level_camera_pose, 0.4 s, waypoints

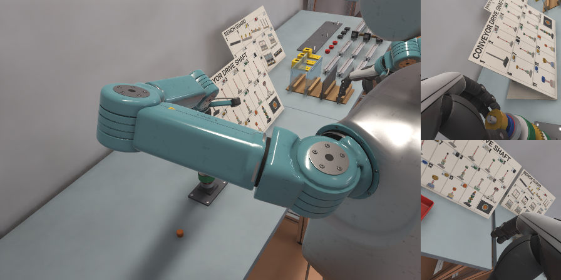R 429 631 984, 0 100 0, -54 0 84, 96, tips 15 -12 123, 21 106 124, 4 106 125. L -60 601 820, -1 100 0, 23 0 -97, 25, tips 15 -27 124, 24 -67 125, 6 -67 125. Base. Camera 844, -4 61 79, 100 6 0
R607658496500600500446500584096t500500500i500500500m500500500 L485650455499600500523500403025t500500500i500500500m500500500 B500500500

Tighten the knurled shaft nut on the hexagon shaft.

L485650455500600500469500405010t502476491i498512497m500510496
